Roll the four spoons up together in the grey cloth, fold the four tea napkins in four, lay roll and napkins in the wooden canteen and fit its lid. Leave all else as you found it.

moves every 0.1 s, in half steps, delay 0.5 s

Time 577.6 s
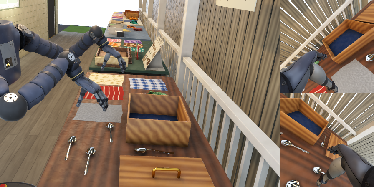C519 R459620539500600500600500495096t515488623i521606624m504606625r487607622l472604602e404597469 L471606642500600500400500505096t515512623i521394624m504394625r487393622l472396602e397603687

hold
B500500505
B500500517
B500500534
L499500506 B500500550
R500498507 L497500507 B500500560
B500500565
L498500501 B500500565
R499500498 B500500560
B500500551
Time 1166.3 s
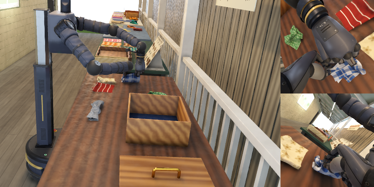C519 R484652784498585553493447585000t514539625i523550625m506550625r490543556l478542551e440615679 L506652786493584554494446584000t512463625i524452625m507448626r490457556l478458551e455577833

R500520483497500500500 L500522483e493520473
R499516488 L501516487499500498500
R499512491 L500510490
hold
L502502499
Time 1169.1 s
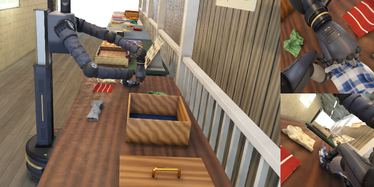C519 R485664773499587550493450587000t514539625i523550625m506550625r490543556l478542551e435618675 L508660773494588547493453588021t515471624i524435625m506435625r490460566l479461559e452589819

L492496565486500498500
L491502566487500499500e481504583
R500500500 L489502564487500499500e479508574
L489500564487500499500e474512570
L488504565489500498500e472512567
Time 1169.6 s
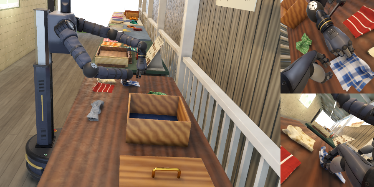C519 R485664773499587550493450587000t514539625i523550625m506550625r490543556l478542551e435618675 L509650780496594534492465593021t515471624i524435625m506435625r490460566l479461559e453586835

L481508560489500498500e469512564
L472516550489500498500e467514560
L467520536e469514549
L463524524496500501500
L467520516
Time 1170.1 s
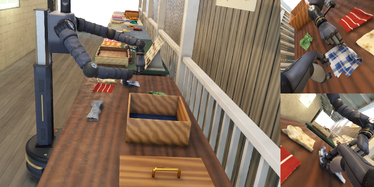C519 R485664773499587550493450587000t514539625i523550625m506550625r490543556l478542551e435618676 L506650798498597522492477597021t515471624i524435625m506435625r490460566l479461559e448588857

L474518511497500500500
L480514510
L485510506
L492504503
hold
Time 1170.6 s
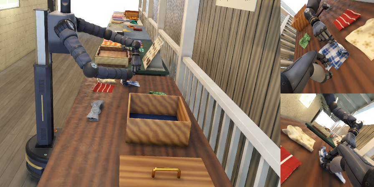C519 R485664773499587550493450587000t514539625i523550625m506550625r490543556l478542551e435618675 L498655809499599515492485598021t515471624i524435625m506435625r490460566l479461559e439592872

hold
L499508498
L499516498498502501500
L498522497
L497524495
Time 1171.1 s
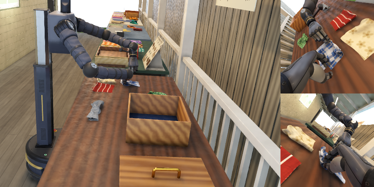C519 R485664773499587550493450587000t514539625i523550625m506550625r490543556l478542551e435618675 L494658810499599514492486599021t515471624i524435625m506435625r490460566l479461559e435594877

L498526497
L499522498
L499518498
L499514498
hold
hold
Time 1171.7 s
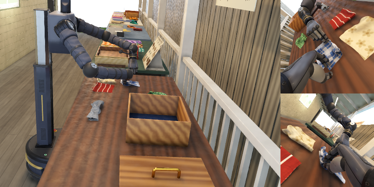C519 R485664773499587550493450587000t514539625i523550625m506550625r490543556l478542551e435618675 L493662810499599514493486599021t515471624i524435625m506435625r490460566l479461559e435596876

hold
L500500500
L500502500
L500504500
L500504500
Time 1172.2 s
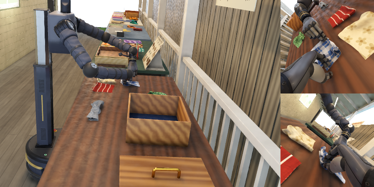C519 R485664773499587550493450587000t514539625i523550625m506550625r490543556l478542551e435618675 L493666809499599514492486599021t515471624i524435625m506435625r490460566l479461559e435599874

L500504500
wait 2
L503504500
L506504501
L508502501
L513502501i500498501
